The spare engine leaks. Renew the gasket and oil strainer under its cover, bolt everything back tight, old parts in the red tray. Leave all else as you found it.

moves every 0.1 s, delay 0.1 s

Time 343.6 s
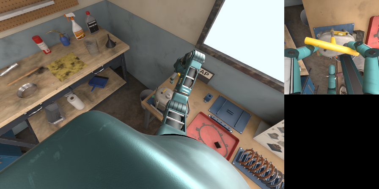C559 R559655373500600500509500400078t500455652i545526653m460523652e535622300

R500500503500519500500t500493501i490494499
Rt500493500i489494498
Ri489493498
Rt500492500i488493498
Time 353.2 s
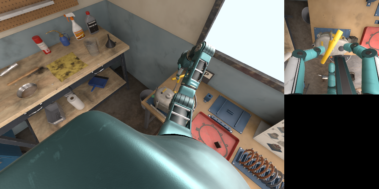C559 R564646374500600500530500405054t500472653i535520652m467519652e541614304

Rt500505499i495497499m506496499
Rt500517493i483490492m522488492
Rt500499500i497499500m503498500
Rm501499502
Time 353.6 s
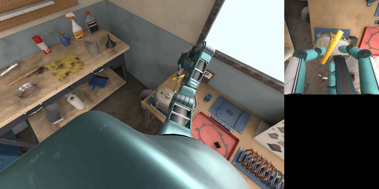C559 R565646374500600500530500405038t500478651i524514651m473516651e541614304

Ri505503504m497502504
Rt500496501
hold
hold
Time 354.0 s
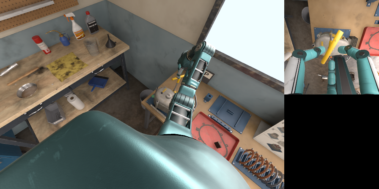C559 R565646374500600500530500405039t500473652i524514652m475514652e541614304

hold
R501507498500498500500
R502515497501497501500
R502524498500497501500
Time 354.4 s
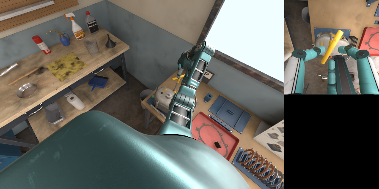C559 R565647374500600500531500405038t500473652i524514652m476514652e541614303

R501529500t500502500i498499500m502499500
R499531502t500508500i493496500m507496500
R498531504t500503499i496498499m504498499
R498526504t500514494i482490491m518490491
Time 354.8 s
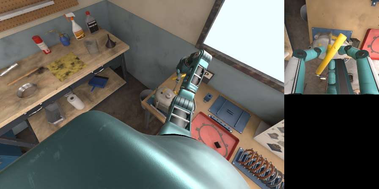C559 R565658374499600500533500406034t500475652i522513652m478513652e540617301

R499519503t500503500i497499500m502499500
R500510502i499499502m501499502
Rt500496502i503502503m497502503
Rt500513494i483490490m518490490
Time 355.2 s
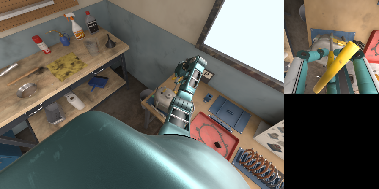C559 R565667375499600500533500406017t500482651i514508651m486508651e540618301

Rt500520490i475486483m525485483
Rt500501502i500500502m497502502
Rt500506497i492495496m507496496
Rt500518489i478487484m522487484
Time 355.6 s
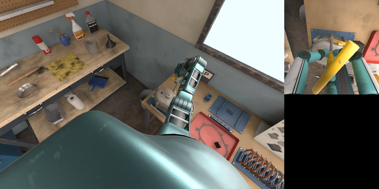C559 R565667375500600500533500406009t500485651i510506649m490506649e540618301

Rt500529480i467481469m534480469
Rt500528481m532482471
R499500501i469482471m531482472
R499499501499500499500i470482472
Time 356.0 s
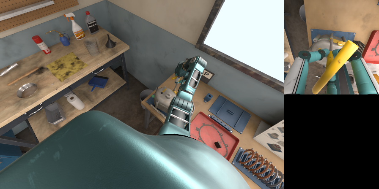C559 R565667375500600500533500406007t500485650i509505649m491505649e540618301

hold
R500499500500500500500i470482472m530482472
hold
hold
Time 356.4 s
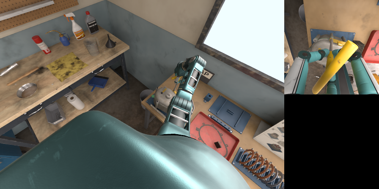C559 R564667376500600499533499406007t500485650i509505649m491505649e540617301

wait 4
Rt500528481i470482472m530482473
hold
hold
R500489500i470481472m530482473
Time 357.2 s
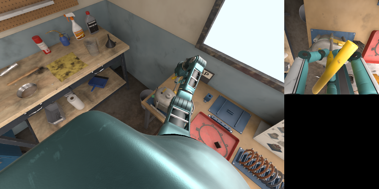C559 R564667376500600500533500406007t500485650i509505649m491505649e540617301

R500479499i470481472m529481473
R501469499500499500500i471481472m529481473
R503466496500497500500i471481472m529481473
R508473489500489500500i471481472m529481473
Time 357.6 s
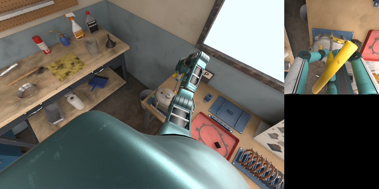C559 R565658375500600500534500406007t500485650i509505649m491505649e540616302

R513486481500482500500i471481472m529481473
R516496476500477500500t500528480i471481472m529481473
R517499475500476500500i471481472m529481473
R515499477499479500500i471481472m529481473
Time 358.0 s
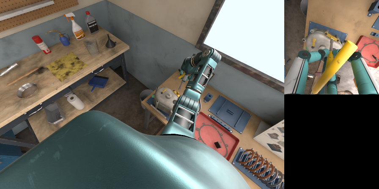C559 R570653368501600500558500418007t500485650i509505649m491505649e545615300

R512499481499482500500i471481472m529481473
R508501487500487501500i471481473m529481474
R505503491500491501500i471481473m529481474
R502502495i471481473m529481474
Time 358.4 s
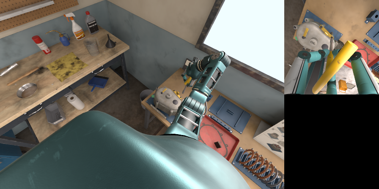C559 R574653360500600500575500434007t500485650i509505649m491505649e550614298

Ri471481472m529481473
Ri471481472m529481473
Ri471481473m529481474
R500501500i471481473m529481474
R501510500500501500500i471480473m529481474
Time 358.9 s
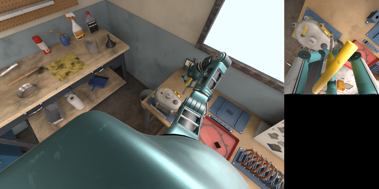C559 R575654360500600500577500436007t500485650i509505649m491505649e550614298

R501520499501502501500i471480473m529480474
R500524498501502502500i471480473m529480474
R500521499501502501500i471480473m528480474
R500513499i471480472m528480473
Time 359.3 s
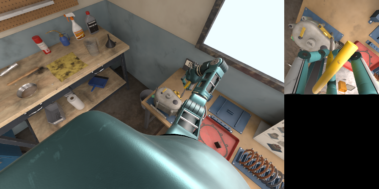C559 R575661359498600501575502434007t500485650i509505649m491505649e550616296

R500507499501501500500i471480472m528480473
R500504500i472480473m528480474
R500503500500501500500i472480473m528480474
R499501500500506500500i472480473m528480474
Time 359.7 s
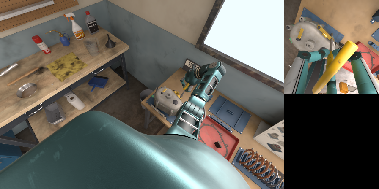C559 R575665359498600502574502433007t500485650i509505649m491505649e549618295

R499500500500511500500i472480473m528480474
R499499500500514500500i472480473m528480474
R500499500500512500500i472480473m528480474
R500499500500501500500i472480473m528480474
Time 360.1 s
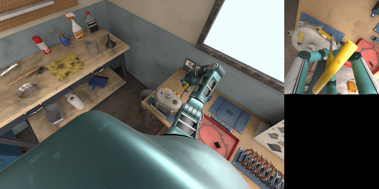C559 R575665359498600502563502422007t500485650i509505649m491505649e548620293

R500499500500489500500i472480473m528480474
R500499500500482500500i472480473m528480474
R501499500501480500500i472480473m528480474
R501499500501480500500i472480473m528480474
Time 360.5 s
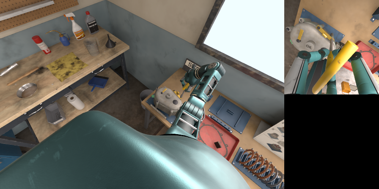C559 R575665359498600501574502433007t500485650i509505649m491505649e549618295

R500499500500483500500i472480473m528480474
R500499500499494500500t500529480i472480473m528480475
R500499500500507500500i472480473m527480475
R500500500500513500500i472480473m527480475
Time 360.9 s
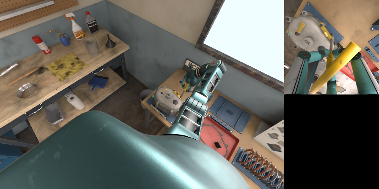C559 R575665359498600501584502445007t500485650i509505649m491505649e551614297

R499501499500513500500i472480473m527480475
R499502499500509500500t500529479i472480473m527480475
R500502499i472480473m527480475
Ri472479473m527480475
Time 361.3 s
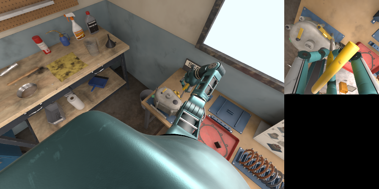C559 R575666359498600501574503433007t500485650i509505649m491505649e549618295

R500501500i472479473m527480475
Ri472479473m527480475
Ri472479473m527480475
R500501500t500522485i478484481m522484482
Rt500508496i492494495m508494495
Rt500499500i500500501m500500501
Rt500499500i501501500m499501500
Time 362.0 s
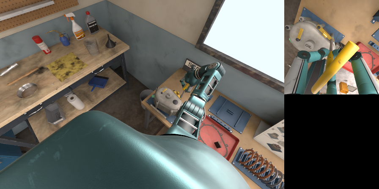C559 R575666360498600502574503433008t500484650i509505649m491505649e549618295

Rt500499500i501501500m499501500
Rt500499499i502501499m498501499
Rt500494500i507504500m493504500
Rt500489502i512507502m488507502
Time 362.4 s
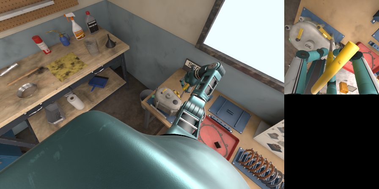C559 R575666359498600501574502433013t500482650i511507649m488507649e549618295

hold
Rt500496501i507504502m493504502
R500498500t500500501
R502490499499500499500i502501501
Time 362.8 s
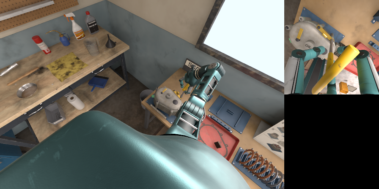C559 R575666359498600501574502433036t500472652i522513652m478513652e549618295

R503481498498500498500m499501501
R503473499499500498500
R501469499
R500468499
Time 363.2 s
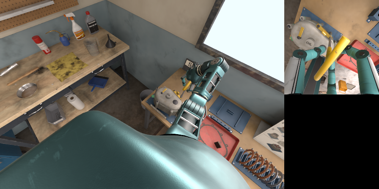C559 R576658359500600500574500433037t500473653i523513652m476514652e550616296

R501470499499501500500t500503500i498499500m502499500
R504478494499505500500t500505500i496498500m505497500
R508487488500509500500t500505500
R512498484500508500500t500505500i496498500m505497500
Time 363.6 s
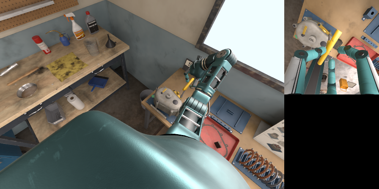C559 R577647357500600500571499430032t500477653i521512652m479512653e551613297

R513506484t500505500i496498500m505497500
R508511487t500505500i496498500m505497500
R502513490t500505500i496498500m505497500
R496510493t500505500i496498500m505497500
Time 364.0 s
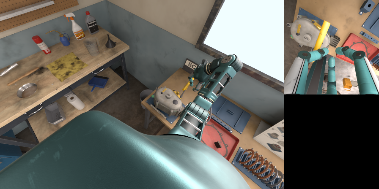C559 R581649351500600500567500426020t500483653i517510652m484509653e552617293

R491505495t500505500i496498500m505497500
R484502496t500505500i496498500m505497500
R479500497t500505500i496498500m505497500
R473500503t500505500i496497500m505497500
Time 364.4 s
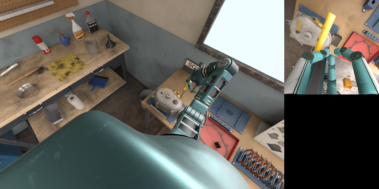C559 R576652349501600500567499426009t500489653i513508653m490506653e550621291

R470500511t500505500i496497500m505497500
R473501525t500505500i495497500m504497499
R481500537i495497500m504498499
R497500542i495497499
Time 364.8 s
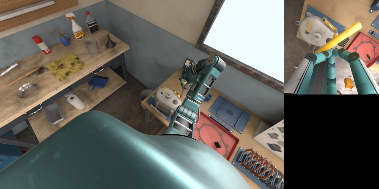C559 R565652356501600499567499426001t500493654i509505653m493504654e544623293

R514500540t500505498i496498498m506496497
R531500529t500506497i495497497m507496496
R541500514
R543499494m507496496
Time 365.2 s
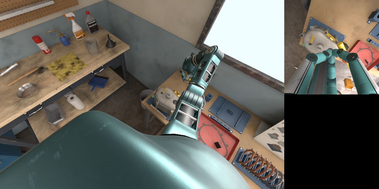C559 R573652370500600499568499426000t500493654i507504653m493504654e548610303

R537499477m507496496
R523500464
R506501458t500505497
R486501460
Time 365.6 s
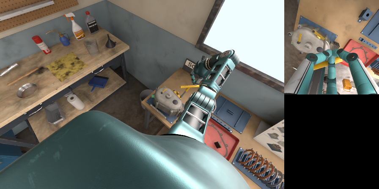C559 R585652360500600500567500426000t500493654i507504653m493504654e555607299

R471500468i495497497
R460500485
R456501502
R462501521t500505497m506496496
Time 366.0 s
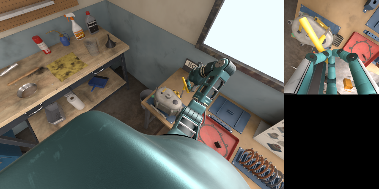C559 R573652350501600500567500426000t500493653i507504653m493504654e548622291

R474501534
R493500542t500504497
R511500541
R528499532m506497497
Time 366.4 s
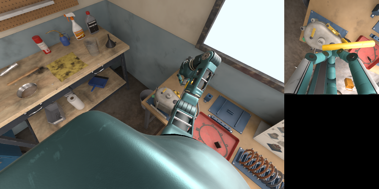C559 R566652364501600499567499426000t500493653i507504653m493504653e544619297

R539500518
R543500498
R539500480
R526500466m505497497
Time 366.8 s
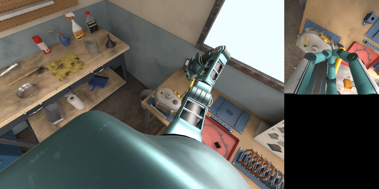C559 R580652368500600499567499426000t500493653i507504653m493504653e552604303

R511500459t500504498
R490500459
R474500466
R461501481
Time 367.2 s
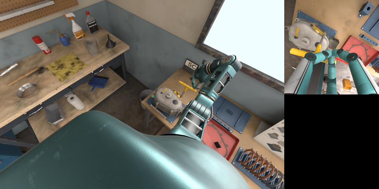C559 R582652353501600500567500426000t500493653i507504653m493504653e553615294

R456501498
R461501518
R472500532
R489500541
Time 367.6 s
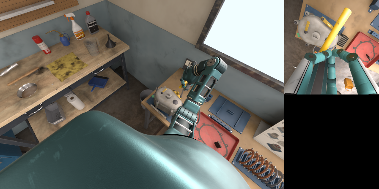C559 R566652354501600500567499426000t500493653i507504653m493504653e545624292

R507500542
R525500534m505497497
R537500521
R543500502
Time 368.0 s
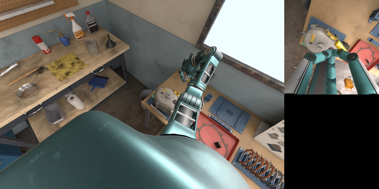C559 R571652369500600499567499426000t500493653i507504653m493504653e547612302

R541499485t500503498
R529500469
R514500460
R494501458m504498497
